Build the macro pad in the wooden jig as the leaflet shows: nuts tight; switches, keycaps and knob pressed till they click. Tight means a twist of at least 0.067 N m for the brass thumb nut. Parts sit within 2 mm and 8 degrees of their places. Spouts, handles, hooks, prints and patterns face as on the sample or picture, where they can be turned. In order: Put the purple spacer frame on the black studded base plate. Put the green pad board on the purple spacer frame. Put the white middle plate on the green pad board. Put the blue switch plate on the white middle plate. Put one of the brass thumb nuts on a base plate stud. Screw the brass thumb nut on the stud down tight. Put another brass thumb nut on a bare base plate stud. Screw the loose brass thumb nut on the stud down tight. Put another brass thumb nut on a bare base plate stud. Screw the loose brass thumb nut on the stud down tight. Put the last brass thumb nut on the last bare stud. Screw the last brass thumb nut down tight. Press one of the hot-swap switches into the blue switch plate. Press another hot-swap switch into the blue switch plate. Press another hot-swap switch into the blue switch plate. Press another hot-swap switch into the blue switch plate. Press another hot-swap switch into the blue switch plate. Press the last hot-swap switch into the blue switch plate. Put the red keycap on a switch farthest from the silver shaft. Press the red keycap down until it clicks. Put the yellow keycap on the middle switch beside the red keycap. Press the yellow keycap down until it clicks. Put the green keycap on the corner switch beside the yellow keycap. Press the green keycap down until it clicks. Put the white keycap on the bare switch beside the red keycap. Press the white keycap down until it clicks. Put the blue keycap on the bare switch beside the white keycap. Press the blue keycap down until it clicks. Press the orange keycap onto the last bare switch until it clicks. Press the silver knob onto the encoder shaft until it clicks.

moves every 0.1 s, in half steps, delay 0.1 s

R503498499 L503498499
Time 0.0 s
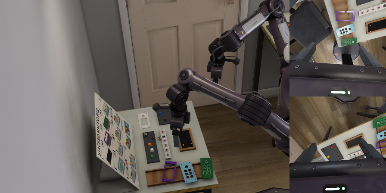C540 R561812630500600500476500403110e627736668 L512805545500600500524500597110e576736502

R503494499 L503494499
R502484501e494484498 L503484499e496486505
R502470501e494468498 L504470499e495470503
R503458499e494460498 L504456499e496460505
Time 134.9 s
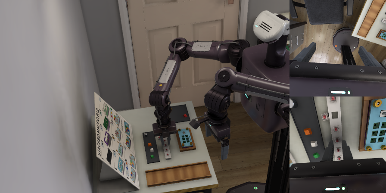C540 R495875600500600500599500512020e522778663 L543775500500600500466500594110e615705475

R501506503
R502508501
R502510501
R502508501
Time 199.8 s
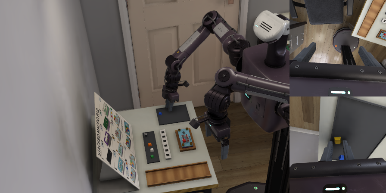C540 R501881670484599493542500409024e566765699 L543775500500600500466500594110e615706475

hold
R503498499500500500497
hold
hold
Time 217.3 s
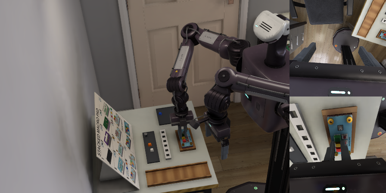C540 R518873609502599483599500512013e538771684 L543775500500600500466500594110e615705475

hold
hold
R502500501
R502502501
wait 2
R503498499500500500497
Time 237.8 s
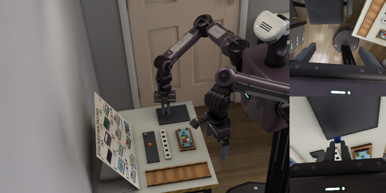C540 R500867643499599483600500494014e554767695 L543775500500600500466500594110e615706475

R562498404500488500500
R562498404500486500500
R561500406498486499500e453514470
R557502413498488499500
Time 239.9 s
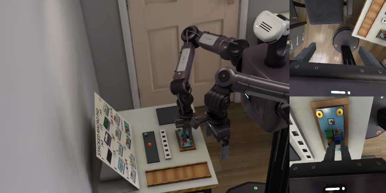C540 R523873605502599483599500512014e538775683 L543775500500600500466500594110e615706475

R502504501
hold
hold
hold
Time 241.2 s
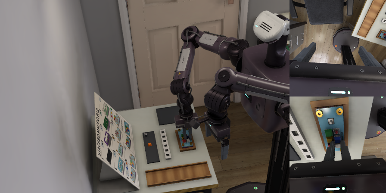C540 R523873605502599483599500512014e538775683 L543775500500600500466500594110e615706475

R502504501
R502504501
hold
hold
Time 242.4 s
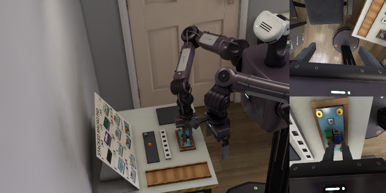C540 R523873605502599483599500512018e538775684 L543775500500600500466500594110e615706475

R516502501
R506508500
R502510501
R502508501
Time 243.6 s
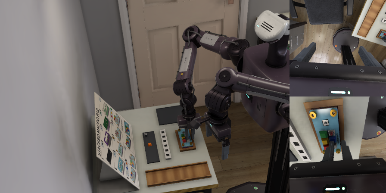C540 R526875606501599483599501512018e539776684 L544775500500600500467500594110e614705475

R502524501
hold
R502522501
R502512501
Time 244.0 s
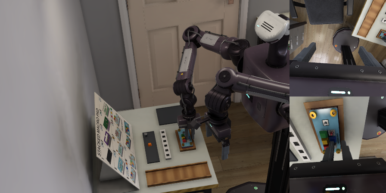C540 R526875606500599483599502512018e539776684 L543776500500600500466500594110e614706475

R502498501
R498480499
R488462498498498499506
R459460497e489480494
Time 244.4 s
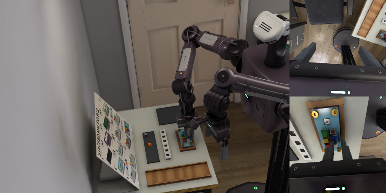C540 R525872606502599483599500512018e539776684 L542776500500600500466500594110e615706475

R428468496500498500500
R401482494501496498500
R389494494501496498500
R384498495500496500500
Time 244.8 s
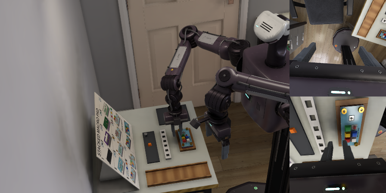C540 R507866605503598483599499514024e535773681 L543775500500600500466500594110e615706475

R387500493499496502500
R393508493499496502500
R405520495
R436534496501498503500e466510447
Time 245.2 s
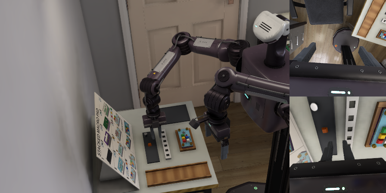C540 R482868603504598482598499517024e526774670 L543775500500600500466500594110e615706475

R469544499
R489536501
R501524503
R504510501
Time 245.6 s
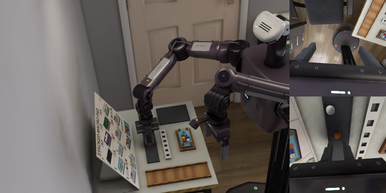C540 R475876603503598483598500518024e521777663 L543775500500600500466500594110e615706475

hold
hold
hold
R502502501
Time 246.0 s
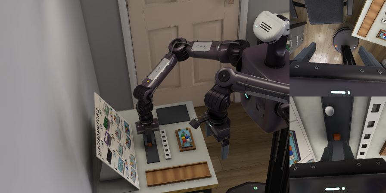C540 R475877603503598483598500518024e521778663 L543775500500600500466500594110e615706475

R502508501
R503512499
R502512501
R502510501
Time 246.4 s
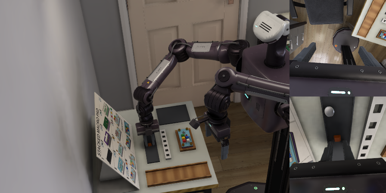C540 R475879603503598483598500518024e521779662 L543775500500600500466500594110e615706475

R503508499
hold
hold
R502498501500500500497
hold
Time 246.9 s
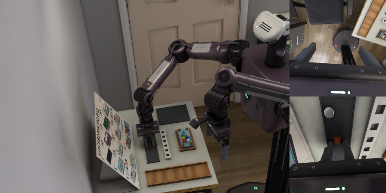C540 R475881603503598483598500518024e521779661 L543775500500600500466500594110e615706475

hold
R503498499500500500496
hold
R503498499500500500497
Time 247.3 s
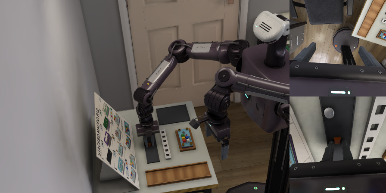C540 R475881603503598483598500518020e521779661 L543775500500600500466500594110e615706475

hold
R502498501500500500497
hold
hold
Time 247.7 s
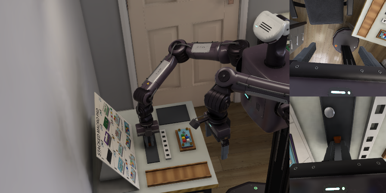C540 R475881603503598483598500518014e521779661 L543775500500600500466500594110e615706475

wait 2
R503496499
R503492499
R502488501
R504484501
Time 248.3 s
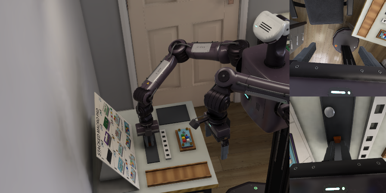C540 R475880603503598483598500518014e521779661 L543775500500600500466500594110e615706475

R508466501
R516448501
R551446506500502500500
R590458514
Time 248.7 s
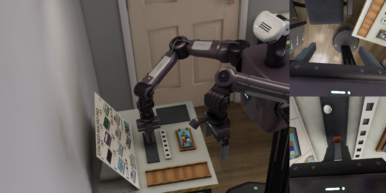C540 R478872603503598483598500518014e522776665 L543775500500600500466500594110e615706475

R614476517500504500500
R624492519500504500500e549492558
R623500516500504500500e547488551
R619502515501504498500
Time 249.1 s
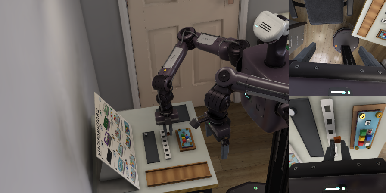C540 R503867608502599483599501515014e533774679 L543775500500600500466500594110e615706475

R597508512
R573514508500502500500
R541518504
R516518503
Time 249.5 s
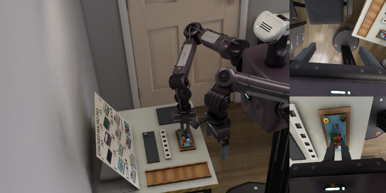C540 R522870610502599483599500512014e541773686 L543775500500600500466500594110e615706475

R504510501
R501502498
hold
hold
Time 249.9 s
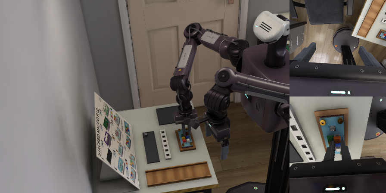C540 R522872610502599483599500513014e542773687 L543775500500600500466500594110e615706475

R503502499
R501506496
R501506496
R503504499
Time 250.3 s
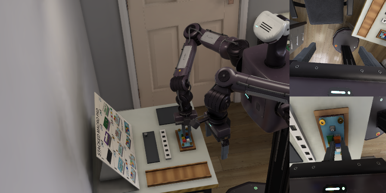C540 R522873610502599483599500513014e541774686 L543775500500600500466500594110e615706475

R502502501
hold
R502500501
hold
R502502501
R502504501
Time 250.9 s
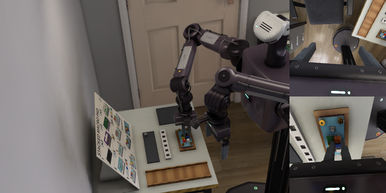C540 R522873610502599483599500513014e541774686 L543775500500600500466500594110e615706475

hold
hold
hold
R502496501500502500500
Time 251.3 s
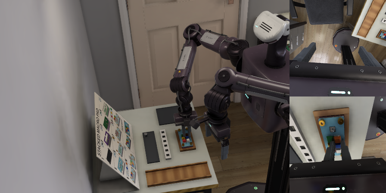C540 R522874610502599483599500513014e541774686 L543775500500600500466500594110e615706475

R502492501
hold
R503500499
hold
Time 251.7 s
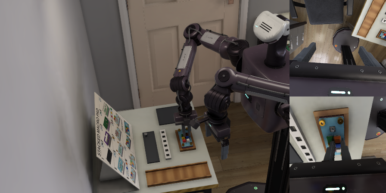C540 R522873610502599483599500512014e541774686 L543775500500600500466500594110e615706475

hold
hold
R503500499
R503502499
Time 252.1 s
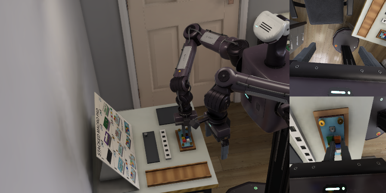C540 R522874610502599483599500512014e541774686 L543775500500600500466500594110e615706475

R502504501
hold
hold
hold
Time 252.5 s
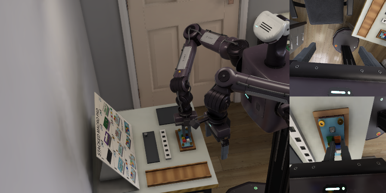C540 R522874610502599483599500512014e541774686 L543775500500600500466500594110e615706475

hold
hold
R503500499500500500504
hold
R503496499
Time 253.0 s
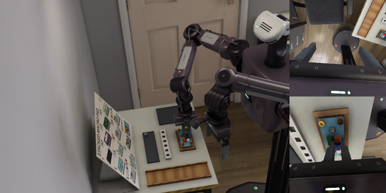C540 R522874610502599483599500512014e541774686 L543775500500600500466500594110e615706475

R502488501
R510488501
R520494502
R520500502
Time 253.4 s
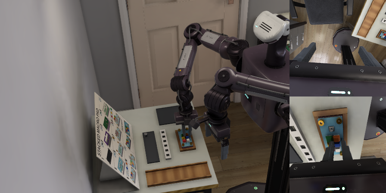C540 R524873610502599483599500512018e542774687 L543775500500600500466500594110e615706475

R510504503
R504508501
R502510501
R503508499
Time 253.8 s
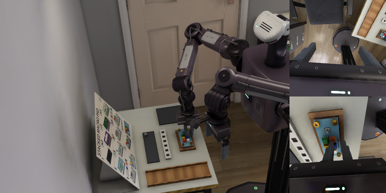C540 R525874611502599483599500512018e543774687 L543775500500600500466500594110e615706475

R503510499
R503514499
R502518501
R502520501
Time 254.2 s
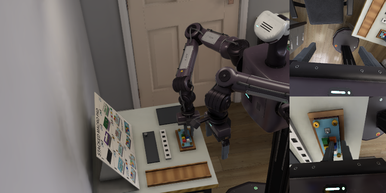C540 R525874611501599483599501512018e543774687 L543775500500600500467500594110e615706475

R502524501
R502524501
hold
hold
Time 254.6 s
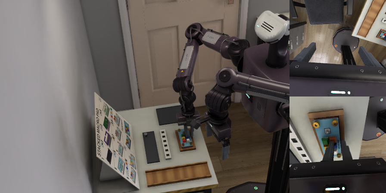C540 R525875611500599483599501512018e542774687 L544775500500600500466500594110e614706475

R504510501
R502496501
R497476501
R487458502501500498510
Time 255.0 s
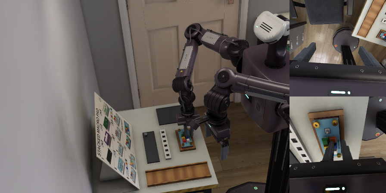C540 R525874611502599483599500512018e542774687 L543776500500600500466500594110e614706475

R455460511504500499500
R417472516508498502500
R393486519510500501500e458496468
R384496522511500499500e450494459
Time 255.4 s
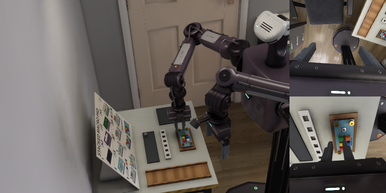C540 R512867613501599487599500512028e541772686 L543775500500600500466500594110e615706475

R381500523510500501500
R383500524511500504500
R388502523511500504500
R396508524510500501500
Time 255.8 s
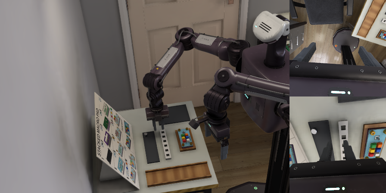C540 R488867618501600494599500512028e530772676 L543775500500600500466500594110e615706475

R424526516508500502500
R457542509
R484538505
R497524501502500501500
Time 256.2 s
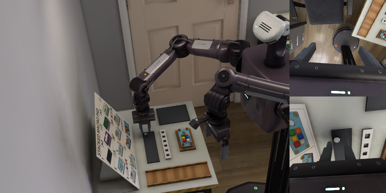C540 R470874622501600499599499512028e523775666 L543775500500600500466500594110e615706475

hold
R504502499
hold
hold
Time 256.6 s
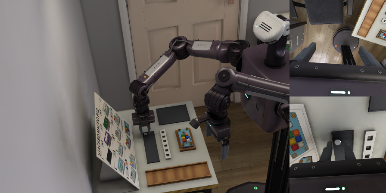C540 R470876622501600500599499512028e522776664 L543775500500600500466500594110e615706475

R502498501
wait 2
R502502501
R502508501
R503514499
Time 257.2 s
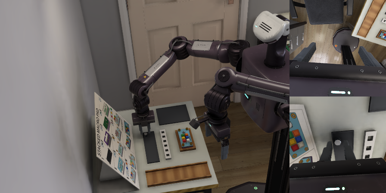C540 R470876622500600500599500512028e522777664 L543775500500600500466500594110e615706475

R503514499
R503512499
R503508499
hold
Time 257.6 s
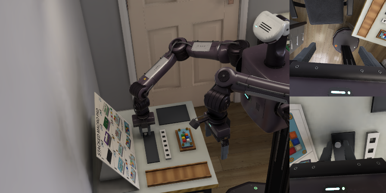C540 R469879622501600500599499512028e522778663 L543775500500600500466500594110e615706475

hold
R504498501499500502472
hold
hold
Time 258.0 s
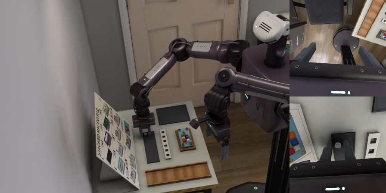C540 R470880622500600500599500512028e522778663 L543775500500600500466500594110e615706475

hold
R501498498
hold
R503498499
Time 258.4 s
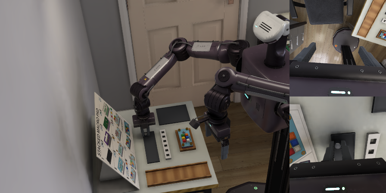C540 R470880622500600500599500512016e522778663 L543775500500600500466500594110e615706475

hold
hold
R502482501
R506462500
R520438498
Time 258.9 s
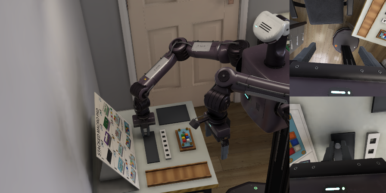C540 R469879622500600500599500512016e522778664 L543775500500600500466500594110e615706475

R541428496e514468530
R575448495
R607476494
R620494492
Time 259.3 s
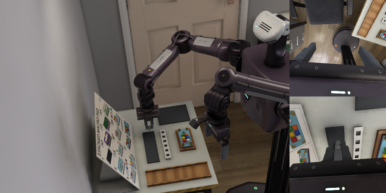C540 R479866621499600500599501512016e527772672 L543775500500600500466500594110e615706475

R620498492
R618500491
R610502491
R588510492
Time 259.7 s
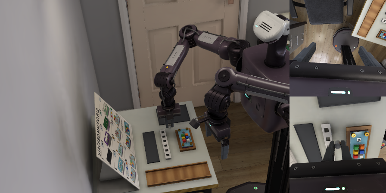C540 R505865620499600500599501512016e536772682 L543775500500600500466500594110e615706475

R563518495
R535520496
R513518500
R502510501
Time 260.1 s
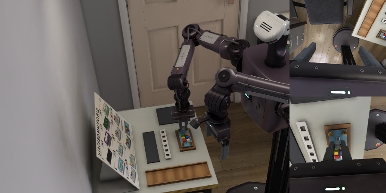C540 R519869619500600500599500512016e539773684 L543775500500600500466500594110e615706475

hold
hold
hold
R503500499
